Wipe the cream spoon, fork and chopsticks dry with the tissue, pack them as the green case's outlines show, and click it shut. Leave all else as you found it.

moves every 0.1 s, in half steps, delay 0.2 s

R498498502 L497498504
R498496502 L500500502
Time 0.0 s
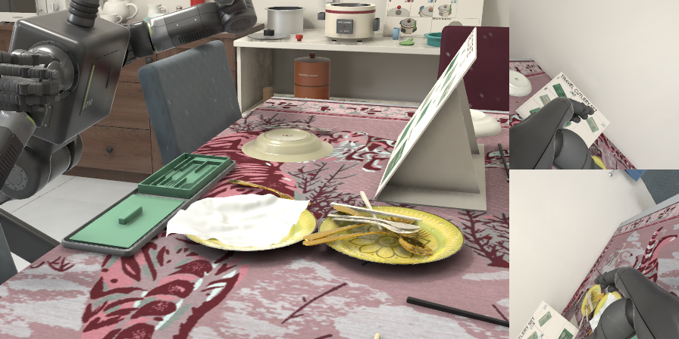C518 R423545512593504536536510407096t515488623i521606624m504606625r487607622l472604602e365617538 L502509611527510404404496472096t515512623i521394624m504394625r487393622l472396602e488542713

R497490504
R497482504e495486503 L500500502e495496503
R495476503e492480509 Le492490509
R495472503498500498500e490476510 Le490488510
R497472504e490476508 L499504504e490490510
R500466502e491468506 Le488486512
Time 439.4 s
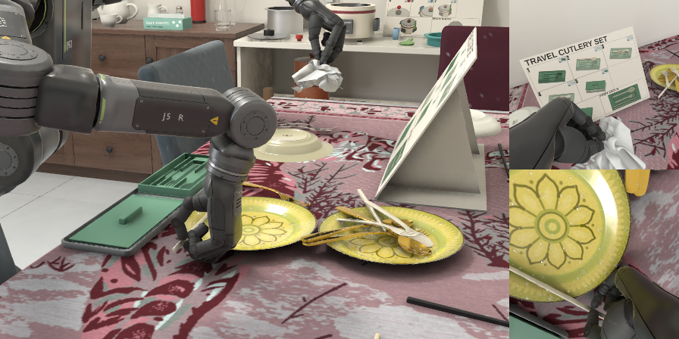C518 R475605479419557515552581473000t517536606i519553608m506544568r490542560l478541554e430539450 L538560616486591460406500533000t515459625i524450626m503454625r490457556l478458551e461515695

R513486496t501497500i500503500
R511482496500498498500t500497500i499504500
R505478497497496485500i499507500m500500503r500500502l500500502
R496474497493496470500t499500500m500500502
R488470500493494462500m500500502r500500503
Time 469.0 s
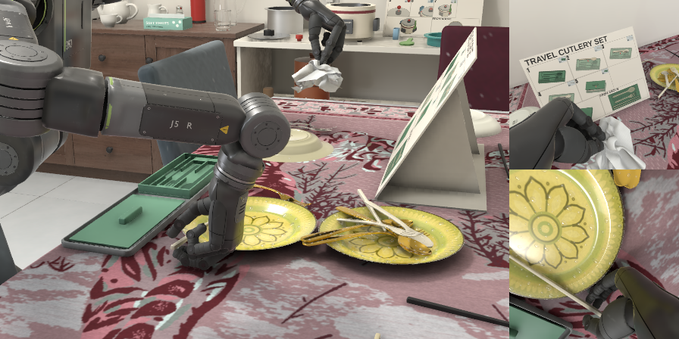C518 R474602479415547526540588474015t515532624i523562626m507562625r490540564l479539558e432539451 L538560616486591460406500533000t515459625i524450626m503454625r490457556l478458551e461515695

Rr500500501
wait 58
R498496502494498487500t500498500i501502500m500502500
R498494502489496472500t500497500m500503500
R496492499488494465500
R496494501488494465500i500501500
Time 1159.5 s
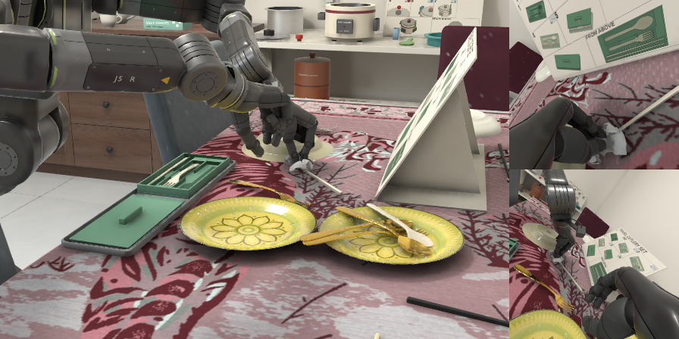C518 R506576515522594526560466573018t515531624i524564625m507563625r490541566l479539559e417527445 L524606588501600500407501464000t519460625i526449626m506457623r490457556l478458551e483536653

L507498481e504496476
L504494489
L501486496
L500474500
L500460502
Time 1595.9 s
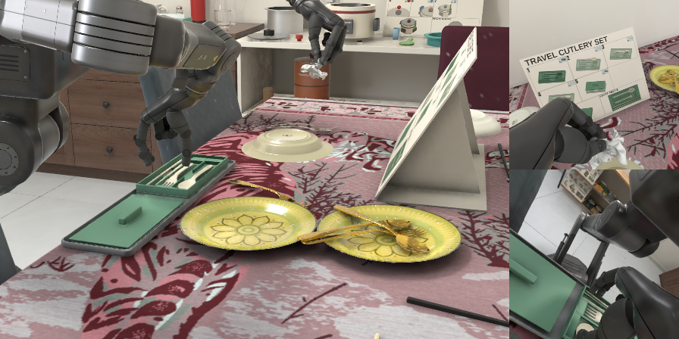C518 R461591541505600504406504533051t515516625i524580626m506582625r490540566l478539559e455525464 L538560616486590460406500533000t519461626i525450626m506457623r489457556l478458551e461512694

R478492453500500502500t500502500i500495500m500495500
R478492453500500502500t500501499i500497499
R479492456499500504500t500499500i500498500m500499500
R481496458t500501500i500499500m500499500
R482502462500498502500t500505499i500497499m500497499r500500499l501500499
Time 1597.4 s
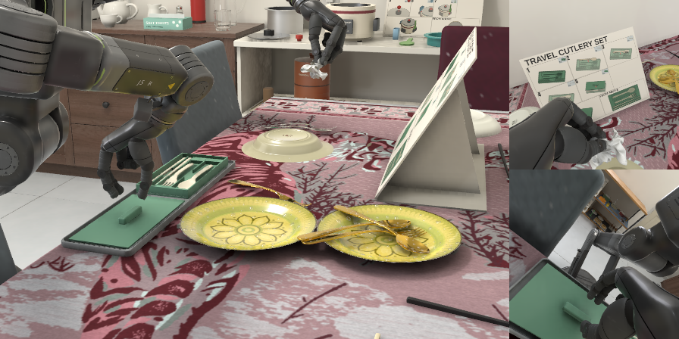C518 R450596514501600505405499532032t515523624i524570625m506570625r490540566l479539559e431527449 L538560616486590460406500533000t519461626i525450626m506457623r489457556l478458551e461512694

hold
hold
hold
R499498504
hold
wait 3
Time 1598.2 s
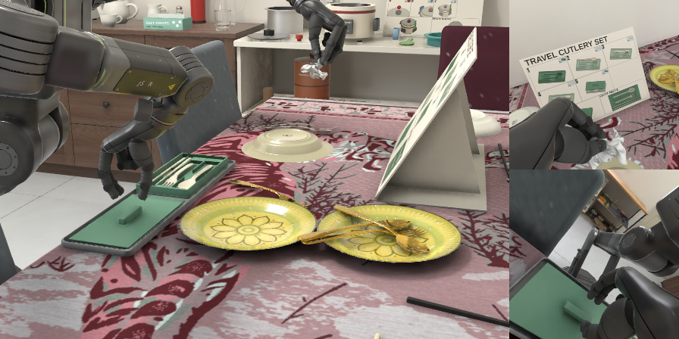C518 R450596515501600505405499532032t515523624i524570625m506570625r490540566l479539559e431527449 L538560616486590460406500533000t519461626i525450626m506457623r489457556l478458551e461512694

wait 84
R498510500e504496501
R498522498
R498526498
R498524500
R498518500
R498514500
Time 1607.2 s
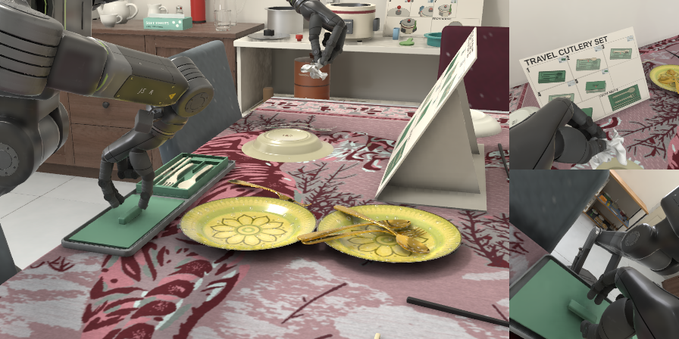C518 R450601515501600505405499532032t515523624i524570625m506570625r490540566l479539559e433527450 L538560616486590460406500533000t519461626i525450626m506457623r489457556l478458551e461512694

R498508502
hold
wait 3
R500498500t500501500i500499500m500499500
Rt500505500i500495500m500495500
hold
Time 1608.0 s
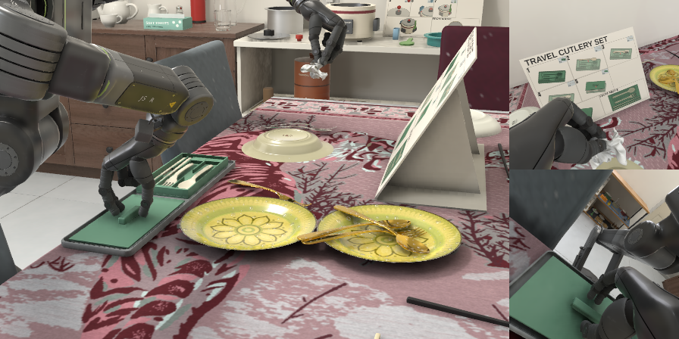C518 R450604515501600505405499532032t515524624i524570625m506570625r490540566l479539559e433528450 L538560616486590460406500533000t519461626i525450626m506457623r489457556l478458551e461512694

Rt500504500i500495500m500495500
Rt500504500i500495500m500495500
Rt500504500i500495500m500495500
Rt500504500i500495500m500495500
Rt500504500i500495500m500495500
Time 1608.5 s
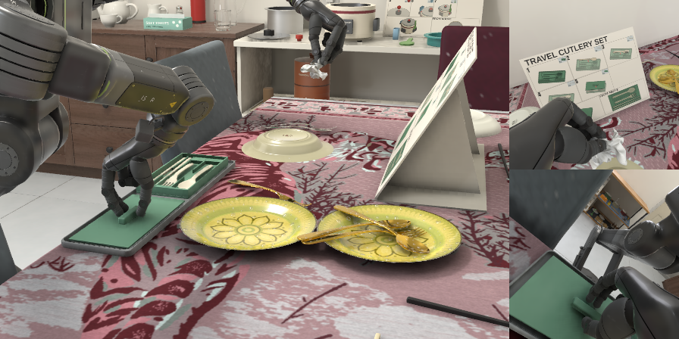C518 R450604515501600505405499532017t515530624i524562625m506562625r490540566l479539559e433528450 L538560616486590460406500533000t519461626i525450626m506457623r489457556l478458551e461512694

Rt500504500i500495500m500495500
Rt500499500m500500499
Rt501509497i499495498m500495497r500500499
Rt502523491i498490495m499490494r500500497l500500498
Rt504534484i497485493m499485493
Rt504533484m499485493r500500497l501500497
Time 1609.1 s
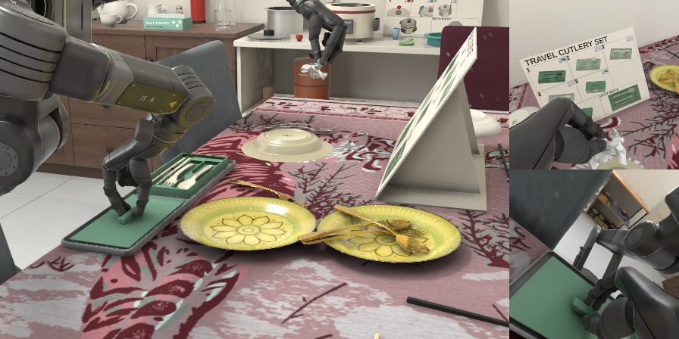C518 R450604515501600505405499532010t515533624i524558626m507558625r490540566l479539559e433528450 L538560616486590460406500533000t519461626i525450626m506457623r489457556l478458551e461512694

Rt504532485i497484494r500500497
Ri497484493r500500497l501501498
Rm498484492r500500497l500500498
hold
Rm497485492r500501497l500500498
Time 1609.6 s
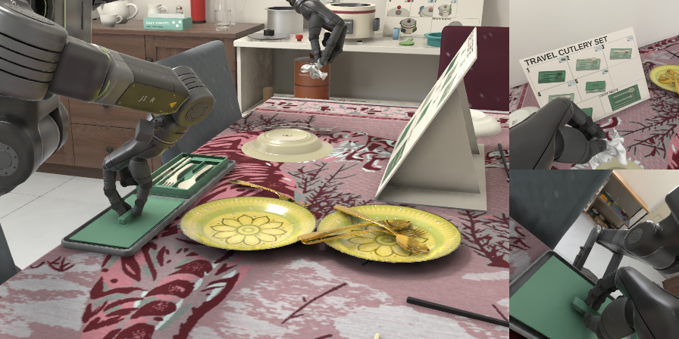C518 R450604515501600505405499532008t515535624i524558625m508558625r490540561l479540555e433528450 L538560616486590460406500533000t519461626i525450626m506457623r489457556l478458551e461512694

hold
hold
Rr500501498l500501498
hold
hold
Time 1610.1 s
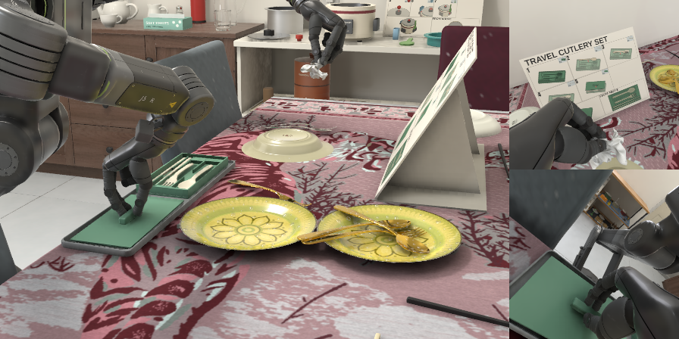C518 R450604515501600505405499532008t515535624i524557625m506558625r490541558l478540552e433528450 L538560616486590460406500533000t519461626i525450626m506457623r489457556l478458551e461512694

Rr499501499l500501499
hold
R498494500
R498484500
R499476504
R502472513
R506470523
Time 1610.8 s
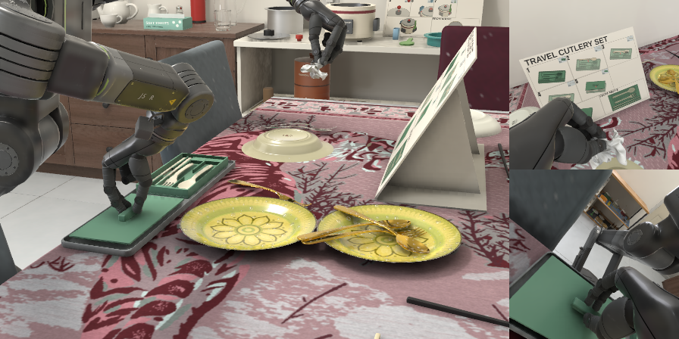C518 R450601515501600505405500532008t515535624i524557625m506558625r490542556l478542551e433527450 L538560616486590460406500533000t519461626i525450626m506457623r489457556l478458551e461512694

R511468539
R517472554
R518482568e565496536
R522492579e575498546
R523496585e578502555
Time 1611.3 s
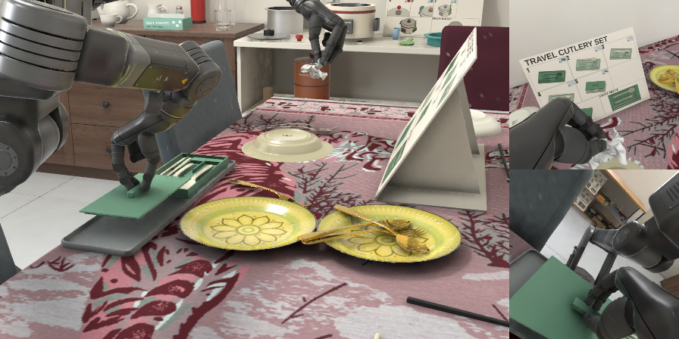C518 R454595526501600505405499532008t515535624i524557625m506558625r490542556l478542551e443526455 L538560616486590460406500533000t519461626i525450626m506457623r489457556l478458551e461512694

R525496588502502498500e574510562
R527496588e570508565
R525498586500502500500e565506567
R523498585t505532484r500501499e561506570
R521498577e550508564
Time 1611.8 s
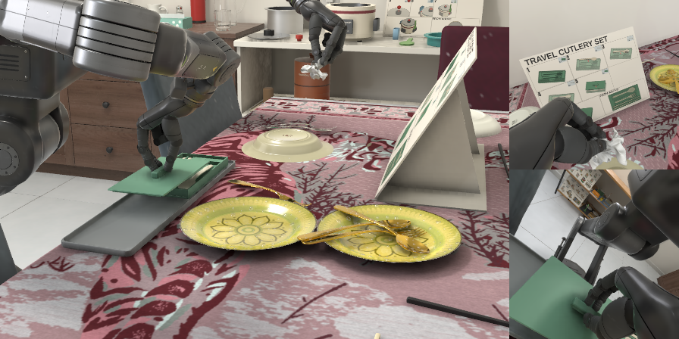C518 R461594549501600505406499533008t515535624i524557625m506558625r490542556l478542551e462528472 L538560616486590460406500533000t519461626i525450626m506457623r489457556l478458551e461511694

R517500562502502498500e536508551
R512506545e524508539
R508510534
R507512528
R508512524
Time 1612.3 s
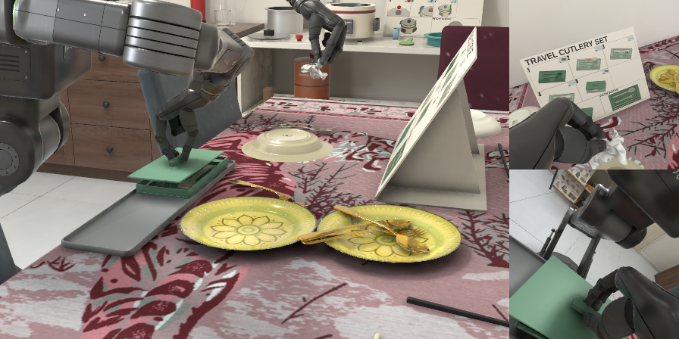C518 R465596564501600505406500534008t515535623i524558625m506558625r490543556l478542551e472530485 L538560616486590460406500533000t519461626i525450626m506457623r489457556l478458551e461511694

R505508517
hold
hold
R498498498
hold
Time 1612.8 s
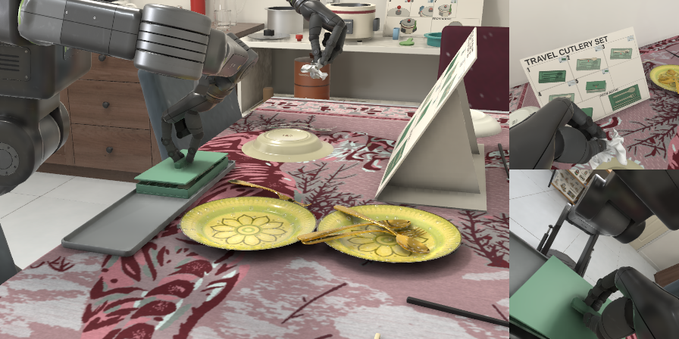C518 R467598568501600505406500534008t515535623i524558625m506558625r490543556l478542551e473532488 L538560616486590460406500533000t519461626i525450626m506457623r489457556l478458551e461511694

hold
hold
hold
R499498496
hold
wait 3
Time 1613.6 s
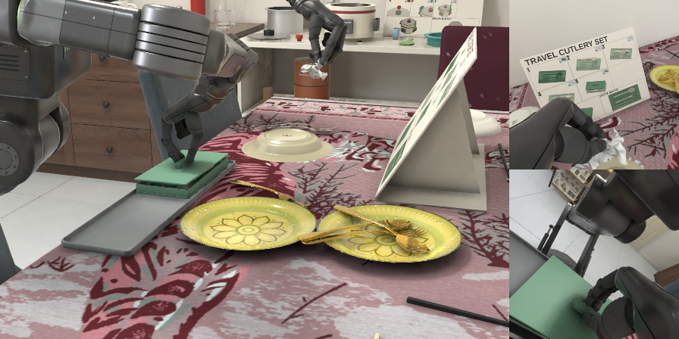C518 R467598568502600505406500534008t515535623i524558625m506558625r490543556l478542551e473532488 L538560616486590460406500533000t519461626i525450626m506457623r489457556l478458551e461511694

R498498500
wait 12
Rt505531485i496483492
hold
hold
hold
hold
Rm499486493
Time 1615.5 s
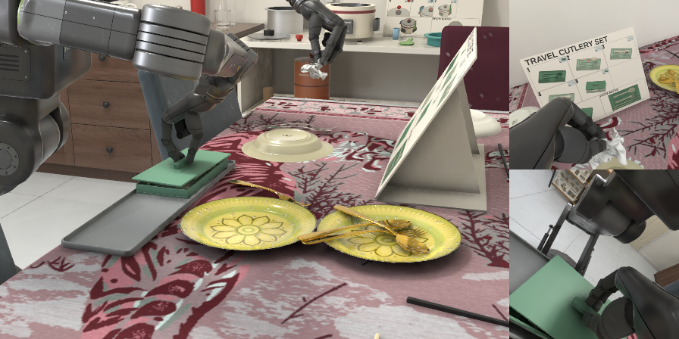C518 R467598568502600505406500534008t516535623i522558625m506557624r490543556l478542551e473532488 L538560616486590460406500533000t519461626i525450626m506457623r489457556l478458551e461511694

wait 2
R498500500502498500500
R498502500
R498504500504498501500
R498504498504496501500
R498502498504498501500
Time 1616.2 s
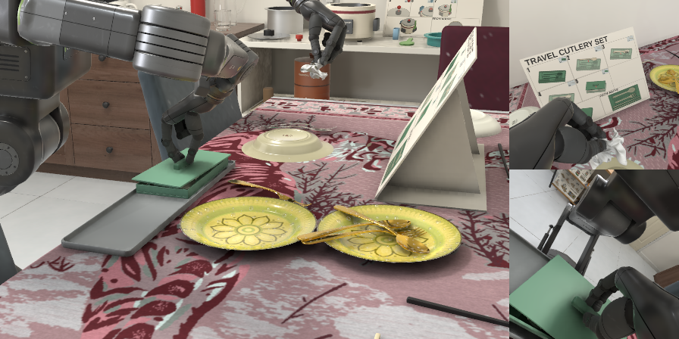C518 R467598568501600506406499533008t516535623i522558625m506557624r490543556l478542551e473533488 L538560616486590460406500533000t519461626i525450626m506457623r489457556l478458551e461511694

Rt503531485
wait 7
Rt502531485
hold
hold
hold
hold
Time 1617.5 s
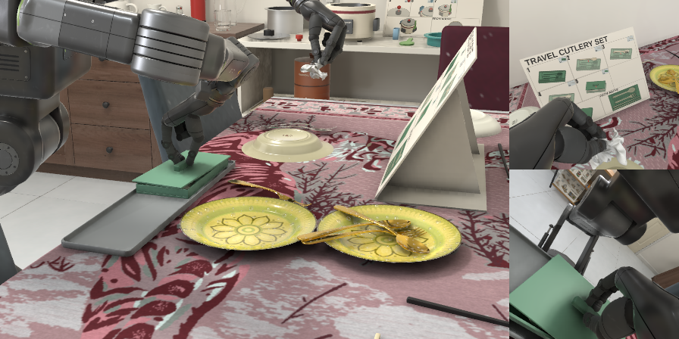C518 R467599568501600508405498532008t516535623i522558625m506557624r490543556l478542551e473533488 L538560616486590460406500533000t519461626i525450626m506457623r489457556l478458551e461512694

hold
hold
hold
hold
hold
hold
Rt501531486m499487494
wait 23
Rt501531485m500486493
hold
hold
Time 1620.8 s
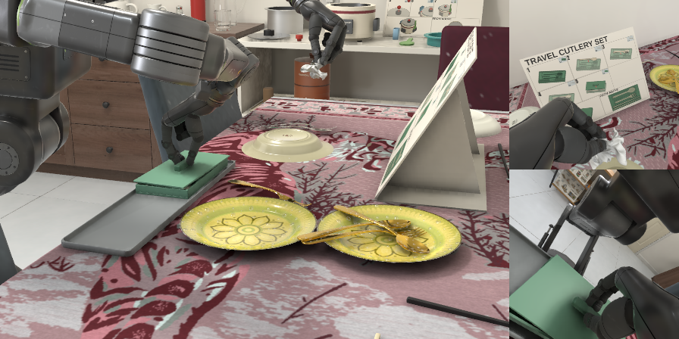C518 R467599568501600508405498532008t514535624i522558625m506558625r490543556l478542551e473533488 L538560616486590460406500533000t519461626i525450626m506457623r489457556l478458551e461512694

hold
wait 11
Ri499483493
hold
hold
Ri497486494m498485492
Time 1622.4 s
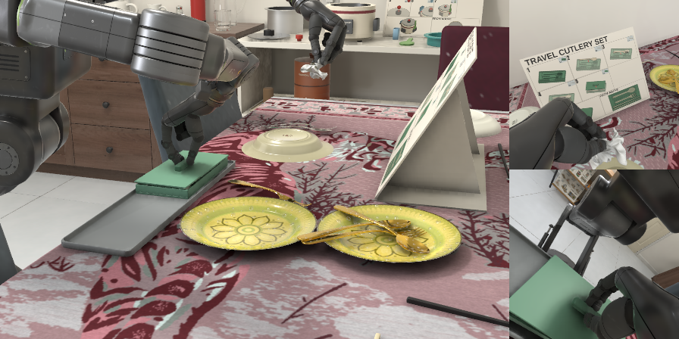C518 R467599568501600508405498532008t514535624i524558625m507558625r490543556l478542551e473533488 L538560616486590460406500533000t519461626i525450626m506457623r489457556l478458551e461512694

hold
hold
hold
hold
Rt503531486m502486493
hold
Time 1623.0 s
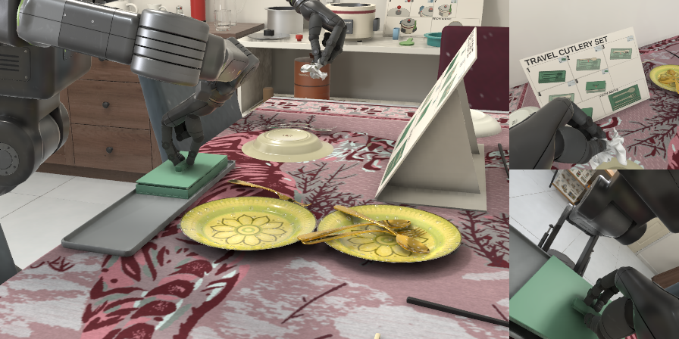C518 R467599568501600508405498532008t513535623i525557625m504558625r490543556l478542551e473533488 L538560616486590460406500533000t519461626i525450626m506457623r489457556l478458551e461511694

hold
Rt503531486i496485494m498485493
hold
hold
hold
